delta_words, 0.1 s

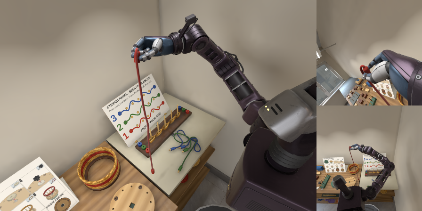R -72 218 433, -50 10 -86, -86 -13 49, 4, tips 12 28 104, 13 52 105, 6 38 53, -9 36 48, -18 35 44. Base. Camera 908, -5 68 73, 100 8 0

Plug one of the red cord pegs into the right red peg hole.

R down 23 close 4t501508498i501493498m500500500r500500500l500499500 B500500500
